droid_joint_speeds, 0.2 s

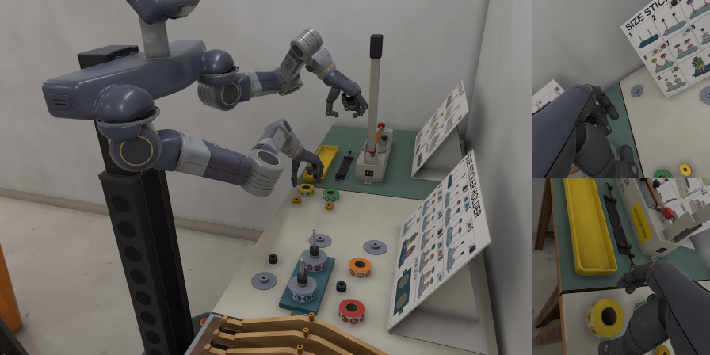R joints -40 66 -78 58 35 -62 54, 310 348 52, 0 0 -100, 63 78 0, 76, tips 15 1 125, 24 92 125, 6 92 125, -10 40 66, -21 40 59. L joints 62 87 -56 115 70 -101 49, 452 260 310, 0 0 -100, -99 -11 0, 23, tips 17 -20 107, 16 -74 108, 6 -44 74, -10 -40 66, -22 -39 60. Torso joints 589. Base. Camera 637 -874 697, -32 83 -45, 94 34 -5

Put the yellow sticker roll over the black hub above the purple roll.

[-0.01, -0.04, -0.01, -0.03, -0.03, 0.05, 0.01, 0.22, 0.000, 0.010, 0.000, -0.001, -0.015, 0.001, 0.000, -0.010, 0.000, 0.000, 0.000, 0.000, 0.000, 0.000, 0.000, 0.00, 0.00, 0.00, 0.00, 0.00, 0.00, 0.00, 0.76, 0.000, 0.000, 0.000, 0.000, 0.000, 0.000, 0.000, 0.000, 0.000, 0.000, 0.000, 0.000, 0.000, 0.000, 0.000, -0.001, 0.000, 0.000, 0.00]
